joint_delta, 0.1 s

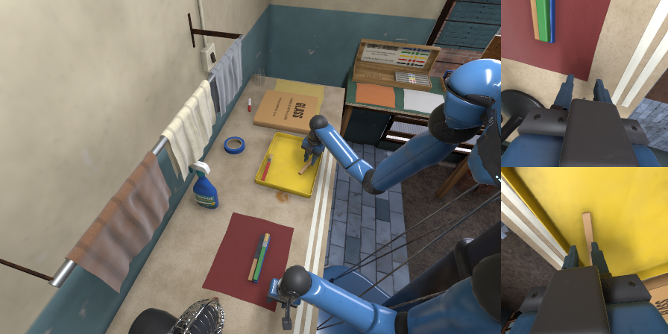R joints 37 10 102 0 -112 -104, 405 -462 909, 0 0 -100, 92 -40 0, 27. L joints -5 -4 115 -1 -101 -87, 438 186 897, 17 0 -98, -98 3 -17, 40. Torso joints 736. Base. Camera 449 448 1845, 18 -64 -75, -97 -26 -1

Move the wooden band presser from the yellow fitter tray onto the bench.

R521511484496507485500 B500500500
